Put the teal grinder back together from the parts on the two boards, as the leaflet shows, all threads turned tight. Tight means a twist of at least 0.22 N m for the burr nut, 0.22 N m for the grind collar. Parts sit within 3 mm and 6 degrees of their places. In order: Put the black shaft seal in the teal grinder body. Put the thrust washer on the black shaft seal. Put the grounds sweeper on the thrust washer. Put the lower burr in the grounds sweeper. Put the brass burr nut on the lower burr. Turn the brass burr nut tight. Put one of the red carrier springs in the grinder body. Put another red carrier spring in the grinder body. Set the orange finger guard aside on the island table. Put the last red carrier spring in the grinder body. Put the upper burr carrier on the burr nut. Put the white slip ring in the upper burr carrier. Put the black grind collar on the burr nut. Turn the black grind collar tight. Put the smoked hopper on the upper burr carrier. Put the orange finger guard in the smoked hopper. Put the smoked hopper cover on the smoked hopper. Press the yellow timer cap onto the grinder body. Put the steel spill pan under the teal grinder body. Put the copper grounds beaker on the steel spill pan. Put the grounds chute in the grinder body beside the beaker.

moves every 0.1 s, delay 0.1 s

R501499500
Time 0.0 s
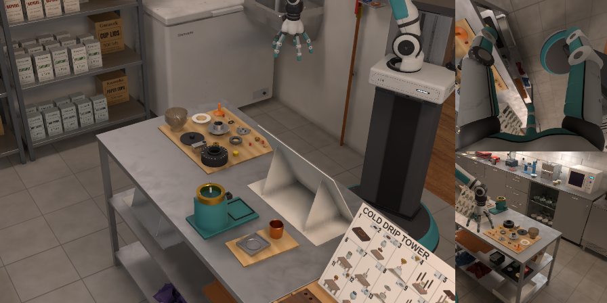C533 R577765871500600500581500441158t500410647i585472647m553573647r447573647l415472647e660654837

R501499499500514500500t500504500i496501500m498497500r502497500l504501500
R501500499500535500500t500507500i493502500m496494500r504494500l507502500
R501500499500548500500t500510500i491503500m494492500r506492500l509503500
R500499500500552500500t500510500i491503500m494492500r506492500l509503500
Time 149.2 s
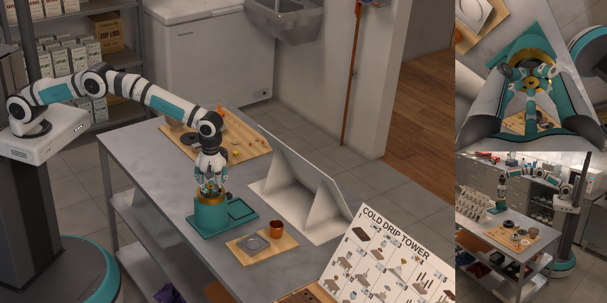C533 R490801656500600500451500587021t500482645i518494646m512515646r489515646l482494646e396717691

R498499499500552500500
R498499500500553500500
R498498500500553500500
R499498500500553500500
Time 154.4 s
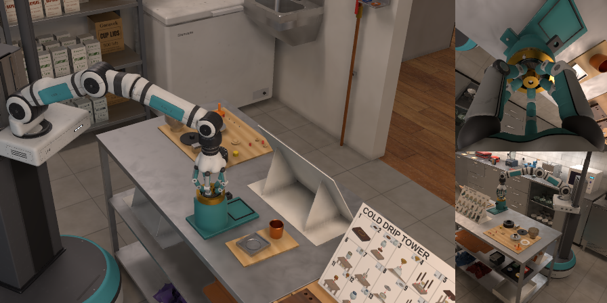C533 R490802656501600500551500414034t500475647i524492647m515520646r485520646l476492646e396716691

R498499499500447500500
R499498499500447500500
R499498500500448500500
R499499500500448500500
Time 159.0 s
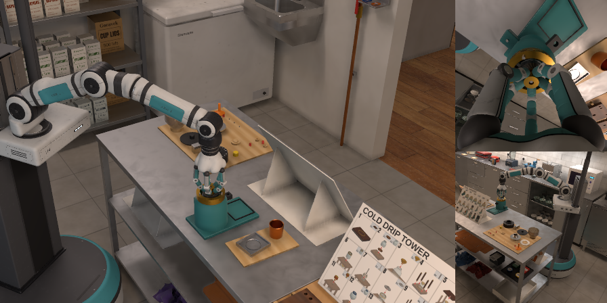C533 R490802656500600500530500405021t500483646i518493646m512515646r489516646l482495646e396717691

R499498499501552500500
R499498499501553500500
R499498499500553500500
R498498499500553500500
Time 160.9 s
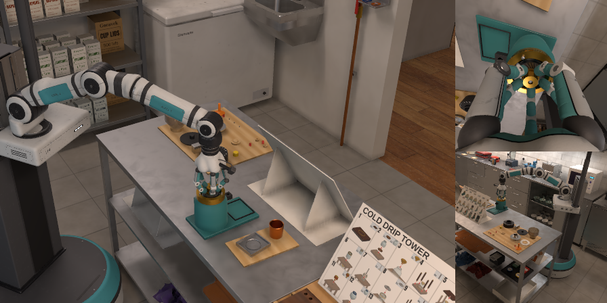C533 R490801655500600500401500512032t500475646i522493646m514519646r486519646l477492646e396717691

Rt500501500m500500501l500501500
Ri499500500m500499500l501500500
R498500499500497500500m500499500
R498500499500480500500
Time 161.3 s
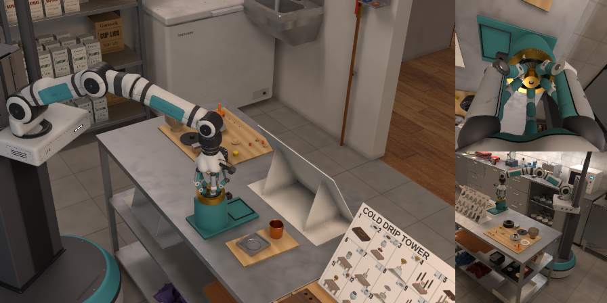C533 R490802656500600500401500511034t500475647i524492646m515520647r485520646l476492647e396717691

R498499500500460500500
R499499500500450500500
R499499500500448500500
R498499499500447500500
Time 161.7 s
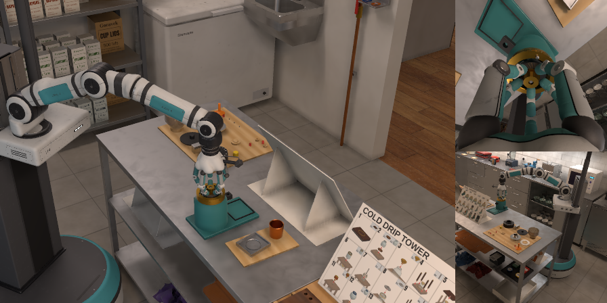C533 R490802656500600500412500453034t500475647i524492646m515520647r485520646l477492647e396717691

R498499499500447499500
R499499500500447499500
R499499500500448500500
R498499500500448500500
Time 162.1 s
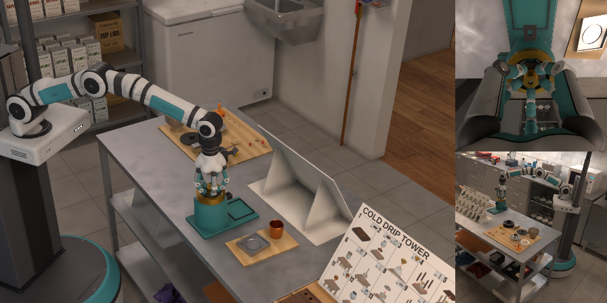C533 R490802656500600500473500404034t500475647i524492646m515520647r485520646l477492647e396717691

R498499499500447500500
R498498499500447500500
R499499500500448500500
R499499500500448500500
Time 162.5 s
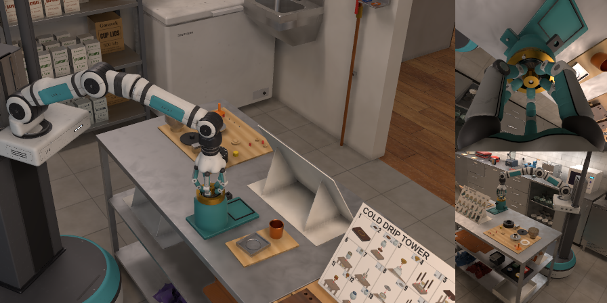C533 R490802656500600500550500413034t500475647i524492646m515520647r485520646l477492647e396717691

R499499500500447500500
R498499500500447499500
R498499500500448499500
R498498499500448500500
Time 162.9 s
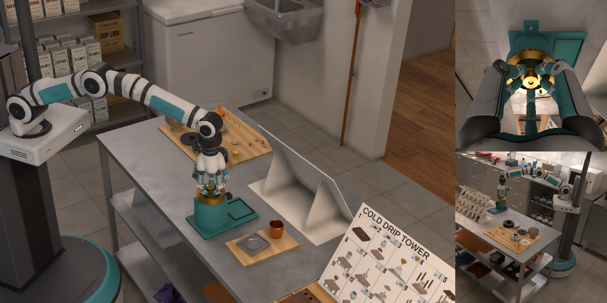C533 R490802656501600500597499475034t500475647i524492646m515520647r485520646l477492647e396717691

R499499499500447500500
R499499499500447500500
R498499500499448500500
R498499500499448500500
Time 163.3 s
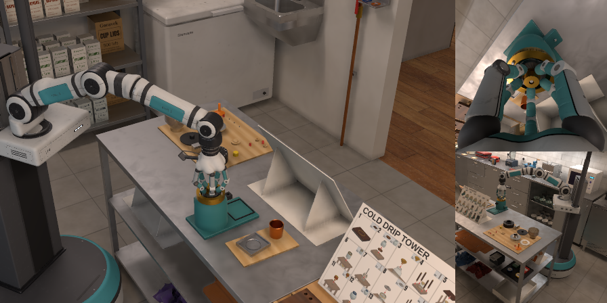C533 R490802655500600500586500552034t500475647i524492646m515520647r485520646l477492647e396717691

R499499500500447500500
R499499500500447500500
R498499499500448499500
R498498500500448499500
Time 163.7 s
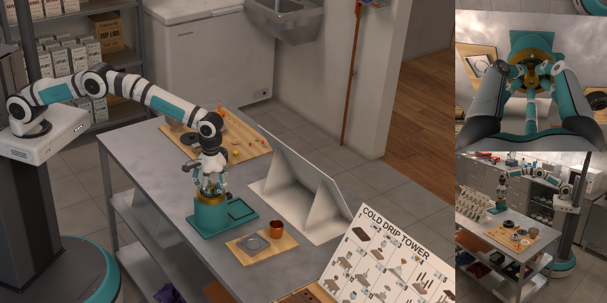C533 R490802656500600500523500597034t500475647i524492646m515520647r485520646l477492647e396717691

R498498500500447500500
R499499500500447500500
R499499499500462500500
R499499499500483500500
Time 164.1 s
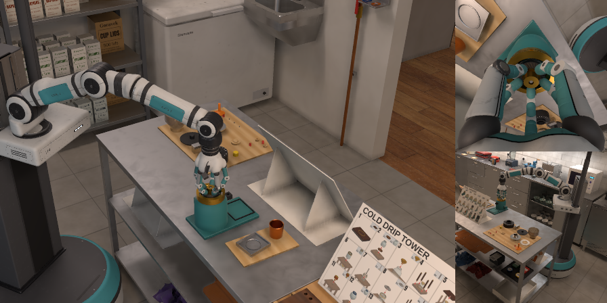C533 R490802656500600500448500586034t500475647i524492646m515520647r485520646l477492647e396717691

hold
R498499500
Rt500504500i497501500m497497500r502498500l503502500
Rt500505500i496502500m497496500r504495500l504502500
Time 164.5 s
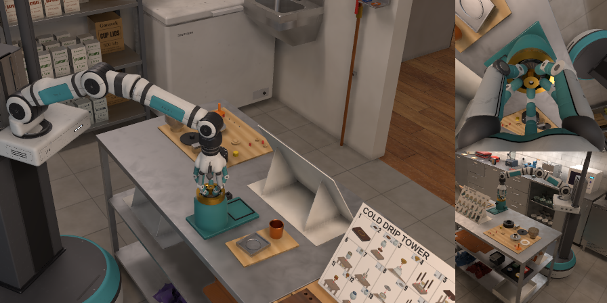C533 R490802656500600500442500581034t500475647i524492647m515520647r485520646l477492647e396717691

Rt500505500i495502500m497496500r504495500l505502500
Rt500505500i495502500m497495500l505501500
Rt500505500i495501500m497495500r503496500l505501500
Rt500505498i494502497m495494497r504494497l507502497
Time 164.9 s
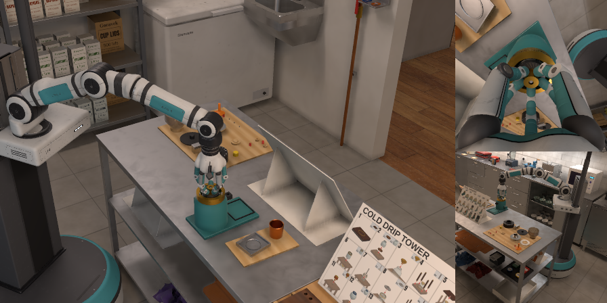C533 R490802656500600500442500581024t500480647i519494647m512517648r488516647l481494647e396717691

Rt500512492i483505489m489485488r511485489l518506489
Rt500516489i478507485m486480484r514481485l523508484
R499499499500514499500t500514491i482506488m488483487r512484487l520506487
R499499499500535500500t500515492i479507487m487482486r513482487l521507486
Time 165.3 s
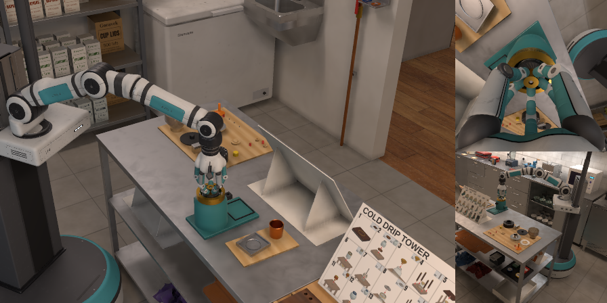C533 R490802656500600500444500583021t500482646i518494646m511515647r489515646l482494647e396717691

R499499499500548500500m486482486r513481486l522507486
R499499500500552500500t500517490i476508484m484479483r515479483l525507483
R499499500500553500500t500520487i472510480m482476479r517475479l529509479
R499499499500553500500t500521486i471510478m481475477r518474478l530509477
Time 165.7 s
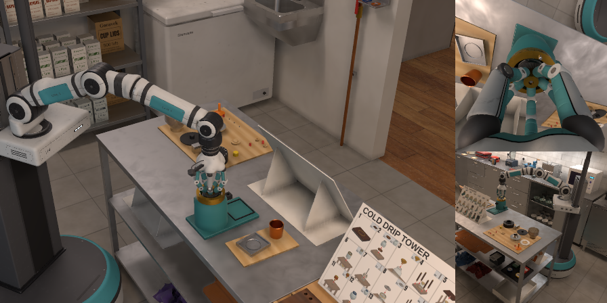C533 R490802656500600501512499599021t500482646i518494646m511515647r489515646l482494647e396717691

R499499499500553500500
R499499499500553500500t500521487
R499499499500552500500
R499498499499552500500
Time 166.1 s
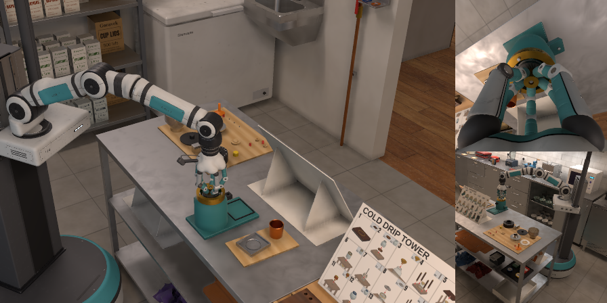C533 R490802656500600501580499560021t500482646i518494646m511515647r489515646l482494646e396717691

R499498499500553500500
R499498499500553500500
R499498499500553500500
R499498499500553500500
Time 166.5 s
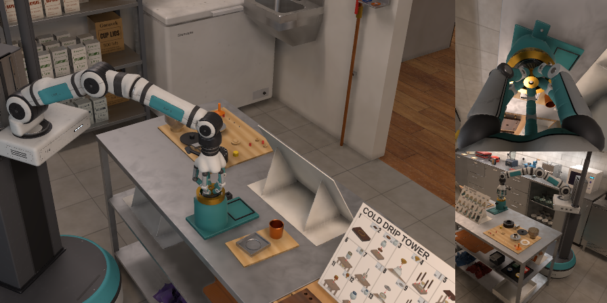C533 R490802656500600500599500485021t500482646i518494646m511515647r489515646l482494646e396717691

R499498499500552500500
R499498499500552500500
R499498499501553500500
R499498499501553500500
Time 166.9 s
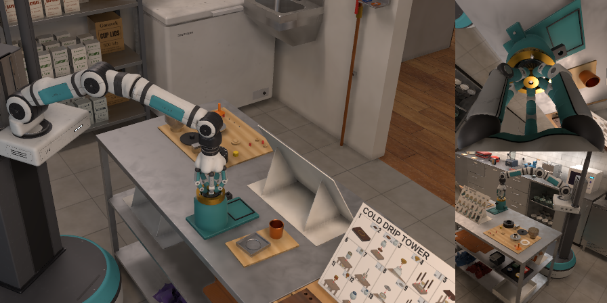C533 R490802656500600500559500419021t500482646i518494646m511515646r489515646l482494647e396717691

R499498499500553500500
R499498499500553500500t500521487i471511478l531509477
R498498499501552500500
R498498499501552499500
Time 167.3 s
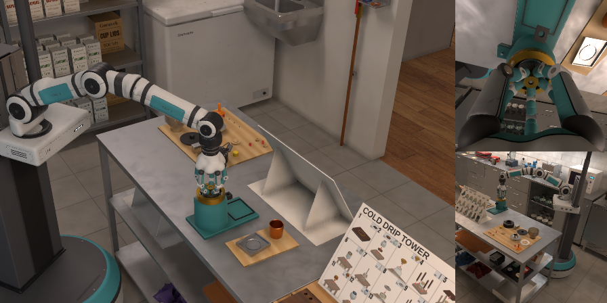C533 R490802656500600500482500402021t500482646i518494646m511515646r489515646l482494647e396717691

R499498499500553499500
R499498499500553500500
R499498499501553500500
R499498499501553499500
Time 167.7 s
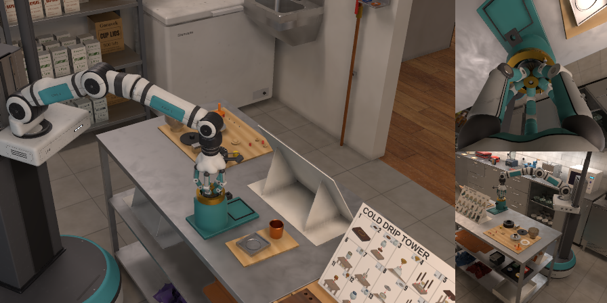C533 R490802656500600500417500444021t500482646i518494646m511515646r489515646l482494647e397717691

R499498500500552499500
R499498500500544500500
R499498499500524500500
R499498499500507499500t500519488i473511480m481476479r517475479l530509478
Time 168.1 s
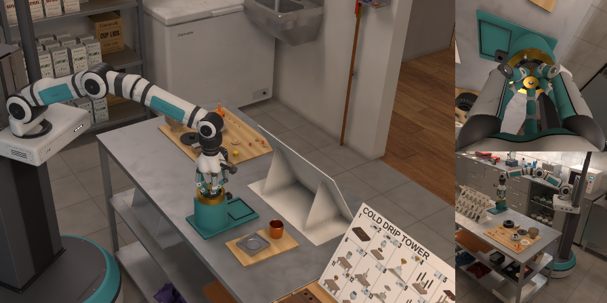C533 R490802656499600500400499509021t500482646i518494646m511515646r489515646l482494647e397717691

hold
Rt500520487i472512478m480475477r518474477l531509476
Rt500513493i482508488m487484488r512483488l520506487
Rt500502499i497501498m498497498r502497498l504501498
Rt500499500i501500500m501500500r500501500l499500500
Rm501501500
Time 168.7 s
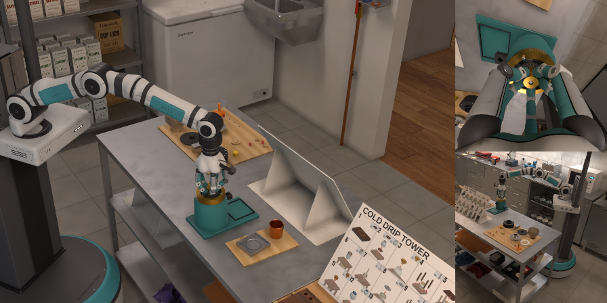C533 R490802656500600500401500511023t500481646i518494646m511516647r488516647l481494647e397717691

R498498500t500499500i501499500r500501500l499499500
Ri501499500m501500500
Rt500496499i504498500m502503499r498503499l496498499
Rl497499500
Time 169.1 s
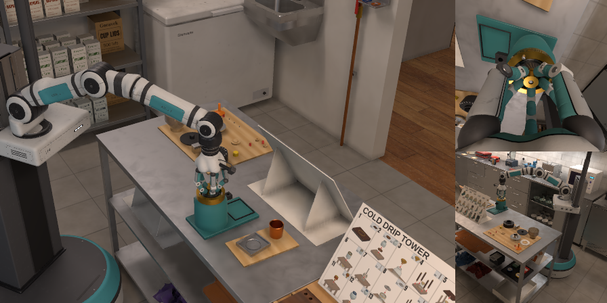C533 R490802656500600500401500511026t500480646i520493646m513517647r488517647l479493647e396717691

Rt500497500i503499500m502503500l497499500
hold
Rt500499501i501500500
hold
R499500499500492500500
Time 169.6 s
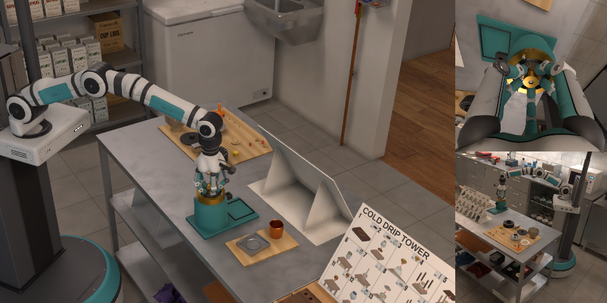C533 R490802656500600500401500511033t500476646i523492646m514520647r486520646l476492647e396717691

R499500499500472500500
R498499500500455500500
R498499500500449500500
R499499500500448499500
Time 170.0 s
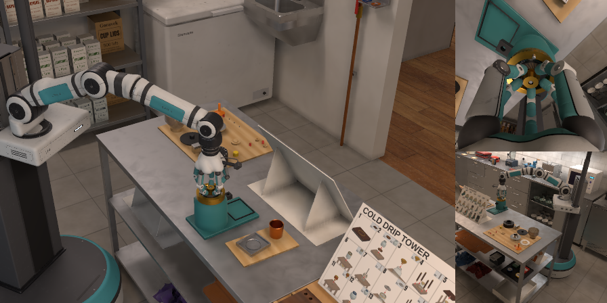C533 R490802656500600500407500464033t500475647i523492646m514520647r486520646l476492647e396717691

R499499500500447499500
R498499499500447500500
R498499499500448500500
R499499499500448500500
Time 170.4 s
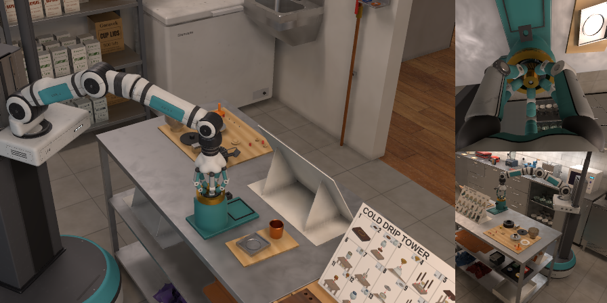C533 R490802656500600500461500408033t500475647i523492646m514520647r486520646l476492647e396717691

R499498500500448500500
R498499500500448500500
R498499500500448499500
R498499500500448499500
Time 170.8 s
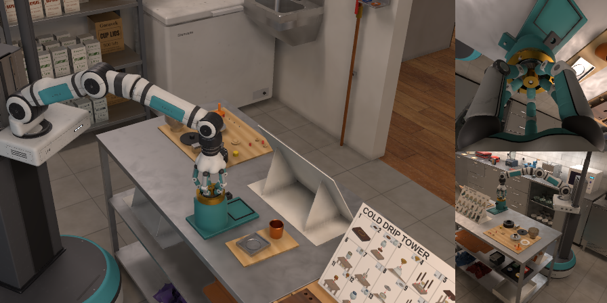C533 R490802656500600500538500407033t500475647i523492646m514520647r486520646l476492647e396717691

R499499499500448500500
R499499499500448500500
R498499500500448500500
R498498500500447500500
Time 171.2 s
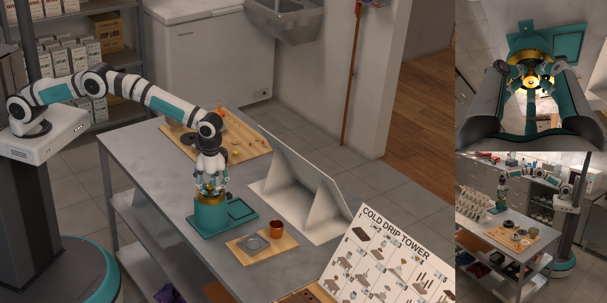C533 R490802656500600501592500461033t500475647i523492646m514520647r486520646l476492647e396717691

R499499500499447500500
R499499500500448499500
R498499500500448500500
R498499499500448500500
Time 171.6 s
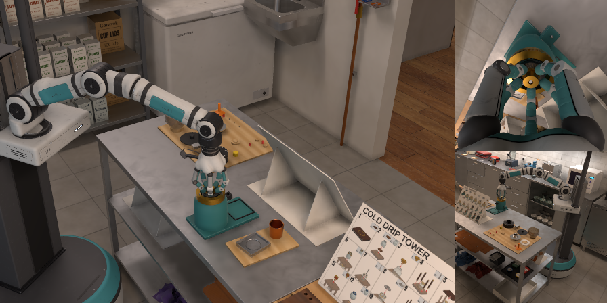C533 R490802656500600501592499539033t500475647i523492646m514520647r486520646l476492647e396717691

R499499500500448500500
R499499499500448499500
R499499500500448499500
R498498500500448500500
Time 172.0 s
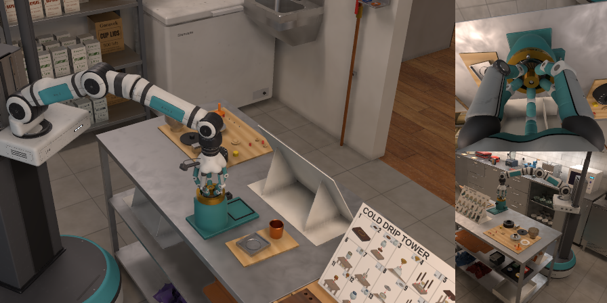C533 R490802656500600501537499593033t500475647i523492646m514520647r486520646l476492647e396717691

R498498500499448500500
R499499499499448499500
R499499499500451499500
R498499499500469500500
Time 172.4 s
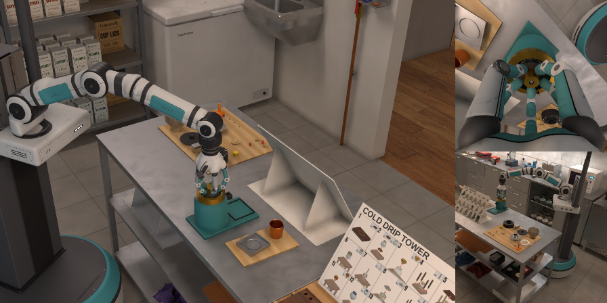C533 R490802656500600500460500592033t500475647i523492646m514520647r486520646l476492647e396717691

R498499500
hold
Rt500502500i499500500m499499500l502501500
Rt500505500i496501500m497496500r502497500l505502500
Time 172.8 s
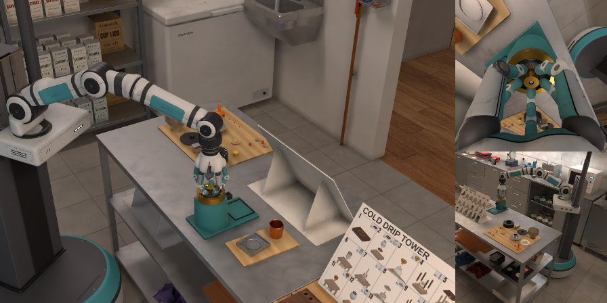C533 R490802656500600500445500583033t500475647i523492646m514520647r486520646l476492647e396717691

Rt500508500i492503500m495493500r504494500l508503500
Rt500505500i493502500m497496500r506492501l505502500
Rt500501500m497495500r502496501l506502500
Rt500505497i494502497m495493496r503496497l507502496
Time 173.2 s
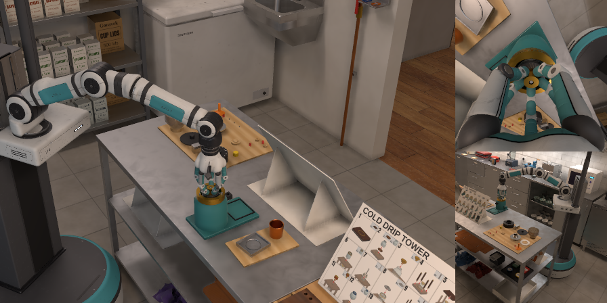C533 R490802656500600500445500583024t500480647i519494647m512517648r488516648l481494648e396717691

Rt500515492i482506488m488484488r510486488l519506488
Rt500522487i472510480m482476479r517477480l529509479
R499499499500503500500t500524485i470510477m481474477r518476478l531510477
R499499499500521500500
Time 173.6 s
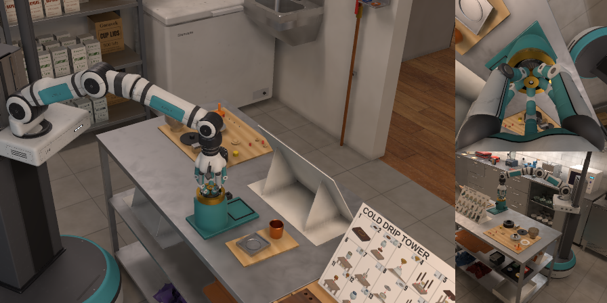C533 R490802656500600500445500584021t500482646i518494647m511515647r488515646l483494647e396717691

R498499499500540500500t500522486
R498499500500549499500
R498499500500551499500r519475478
R499499500500551500500
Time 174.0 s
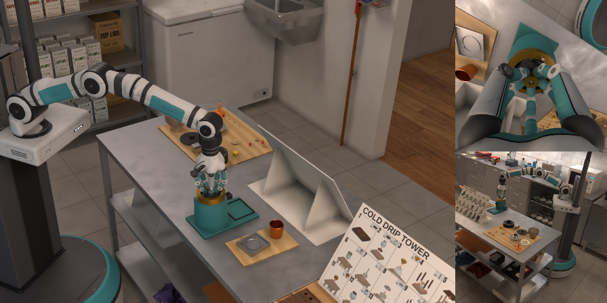C533 R490802656500600500501500600021t500482646i518494647m511515647r488515646l483495647e396717691

R499499500500551500500
R499499500500551500500
R499499500500551500500
R499499500500550500500
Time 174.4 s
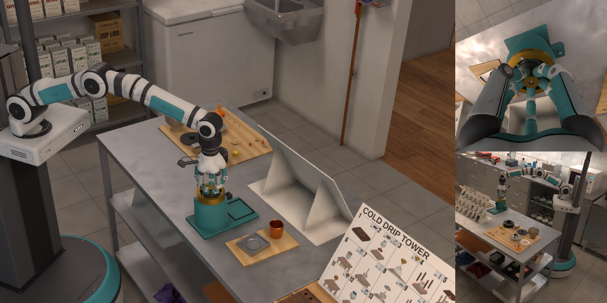C533 R490802656500600500571500571021t500482646i518494647m511515647r489515646l483495647e396717691

R499499500500550500500
R499499499500551500500
R499499499500551500500
R499499499500551500500
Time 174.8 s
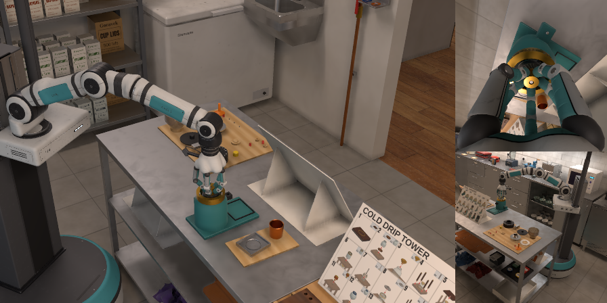C533 R490802656500600500600500502021t500482646i518494647m511515647r489515646l483494647e396717691

R499498500500551500500
R499498500500551500500
R499498499500551500500
R499498499500551500500
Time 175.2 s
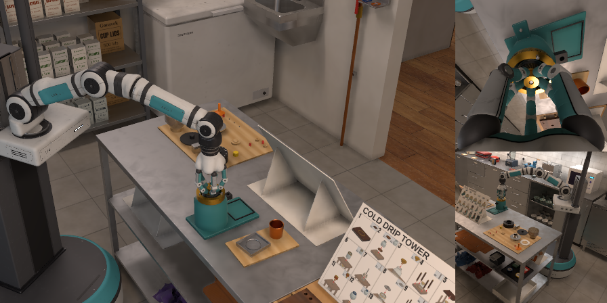C533 R490802656500600500573500431021t500482646i518494647m511515647r489515646l483495647e396717691

R499498499501550500500
R499498499501550500500
R499498499500551500500
R499498499500551500500
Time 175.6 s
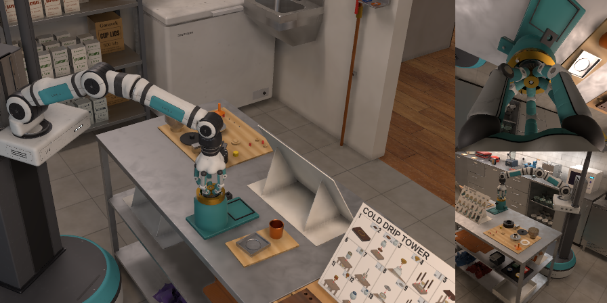C533 R490802656500600500505500400021t500482646i518494647m512515647r489516646l482495647e396717691

R499498499500549499500
R499498499500541499500
R499498499501531500500
R499498499501522500500
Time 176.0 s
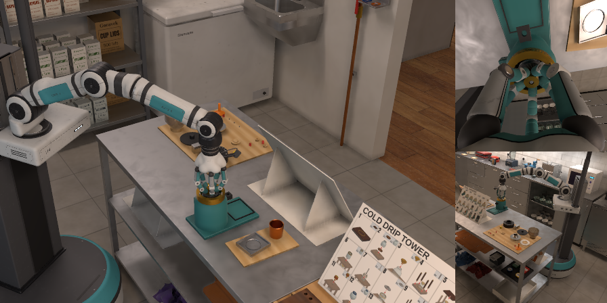C533 R490802656500600500443500418021t500483646i517491646m515513647r492517646l481498647e396717691

R499498499500516499500
R499498499500510499500r514473479l533504477
hold
hold
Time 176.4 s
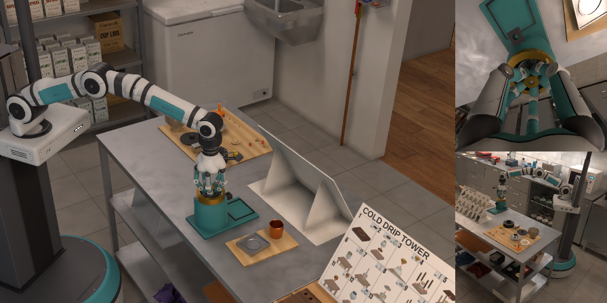C533 R490802656500600500427500431022t500483646i516489646m516512647r494519646l481500647e396717691

R499498499500512500500
R499498499500523500500
R498498499500522499500
R498498499500517499500
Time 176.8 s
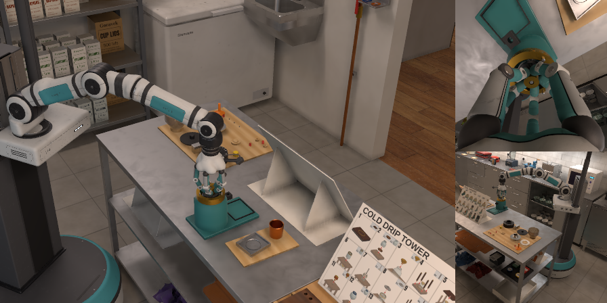C533 R490802656500600500415500447022t500483646i515488646m517511647r495519646l481501647e397717691

R498498498500513500500
R499498498500509500500
R498498498501505499500
hold
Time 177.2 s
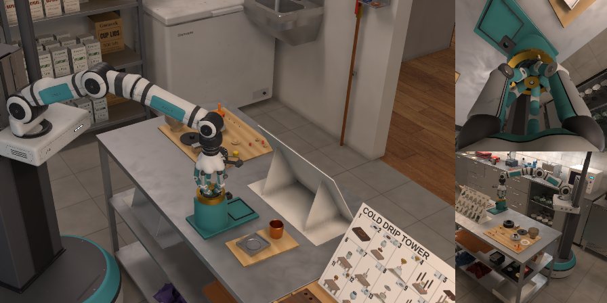C533 R490802656500600500408500462023t500483646i515487646m518510646r497520646l481502646e397717691

R498498498500501500500
R498498498500501500500
hold
R498498498i473516478m476478477r511472479l532502477
